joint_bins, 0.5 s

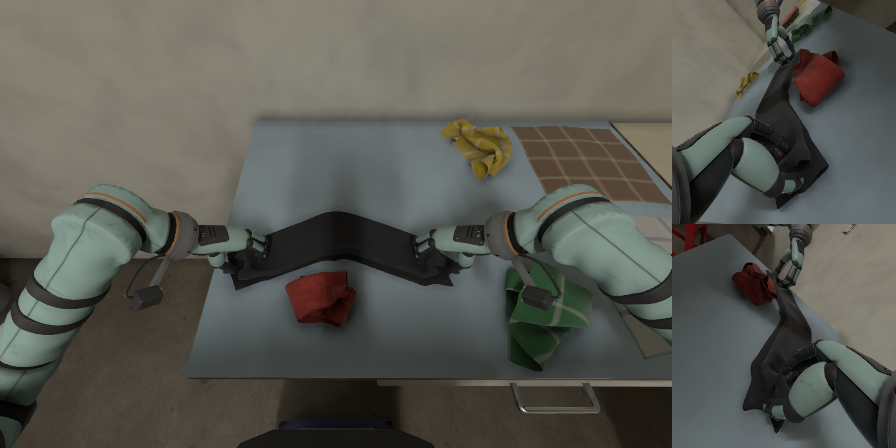R joints 35 59 -16 130 97 -84 17, 443 -171 141, 3 4 -100, 47 88 5, 32, tips 13 17 104, 17 61 105, 4 62 105. L joints 33 44 -9 130 97 -102 22, 443 154 141, 3 -5 -100, -47 88 -6, 30, tips 13 -19 104, 17 -62 105, 3 -62 105. Torso joints 127. Base. Head 0 38. Camera 227 0 566, 58 0 -82, 0 -100 0

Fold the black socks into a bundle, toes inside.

125 130 131 129 130 129 126 139 128 128 129 128 132 128 128 133 128 125 130 130 129 129 129 126 155 128 134 128 128 128 128 128 124 129 128 128 128 128 128 128
